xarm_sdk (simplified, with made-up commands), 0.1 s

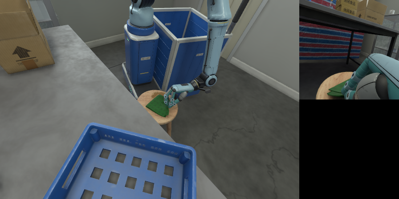R 256 583 453, 51 28 -82, 83 -43 36, 0, tips 13 56 146, 24 60 149, 5 73 148, -15 65 143, -33 69 129. Camera 603 967 1068, -30 -57 -76, -93 36 10
arm.set_servo_cartesian([256.2, 582.7, 452.6, 156.0, -26.6, 73.9])
arm.set_gripper_position(0)
arm.move_thumb(13.4, 55.6, 145.7)
arm.move_index(24.0, 59.7, 149.4)
arm.move_middle(4.7, 73.0, 147.9)
arm.move_ring(-14.6, 65.4, 143.3)
arm.move_little(-32.8, 69.0, 129.1)

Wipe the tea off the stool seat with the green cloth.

arm.set_servo_cartesian([256.2, 582.8, 445.8, 156.0, -26.6, 73.9])
arm.move_thumb(21.9, 83.6, 131.4)
arm.move_index(23.1, 38.5, 139.7)
arm.move_middle(5.1, 66.9, 144.9)
arm.move_ring(-14.4, 64.2, 142.8)
arm.move_little(-33.0, 69.0, 129.1)
